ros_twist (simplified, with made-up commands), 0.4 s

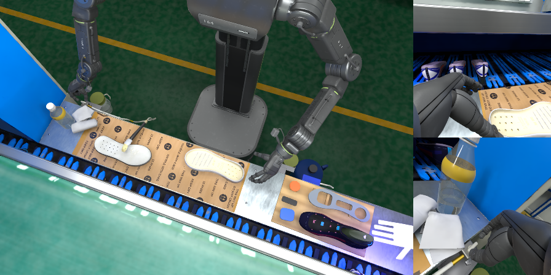R 365 -587 31, 21 8 -98, 37 -93 0, 14, tips 15 21 104, 13 58 105, 6 36 62, -8 33 55, -18 32 50. L 435 223 136, 10 -66 -74, -99 -14 0, 81, tips 13 11 103, 18 -88 105, 4 -90 106, -10 -90 102, -24 -88 86. Base. Camera 781 189 1252, -33 -14 -93, -35 94 -2

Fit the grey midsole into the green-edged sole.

right_twist: {linear: {x: -0.013, y: -0.003, z: 0.058}, angular: {x: 0.04, y: -0.09, z: -0.10}}
right_gripper: {position: 0.012}
right_thumb: {thumb_x: -0.004, thumb_y: 0.002, thumb_z: 0.000}
right_index: {index_x: 0.000, index_y: -0.003, index_z: 0.000}
right_middle: {middle_x: 0.000, middle_y: 0.000, middle_z: 0.000}
right_ring: {ring_x: 0.000, ring_y: 0.000, ring_z: 0.000}
right_little: {little_x: 0.000, little_y: 0.000, little_z: 0.000}
left_twist: {linear: {x: 0.000, y: 0.000, z: 0.000}, angular: {x: 0.00, y: 0.00, z: 0.00}}
left_gripper: {position: 0.081}
left_thumb: {thumb_x: 0.000, thumb_y: 0.000, thumb_z: 0.000}
left_index: {index_x: 0.000, index_y: 0.000, index_z: 0.000}
left_middle: {middle_x: 0.000, middle_y: 0.000, middle_z: 0.000}
left_ring: {ring_x: 0.000, ring_y: 0.000, ring_z: 0.000}
left_little: {little_x: 0.000, little_y: 0.000, little_z: 0.000}
cmd_vel: {linear: {x: 0.000, y: 0.000}, angular: {z: 0.000}}
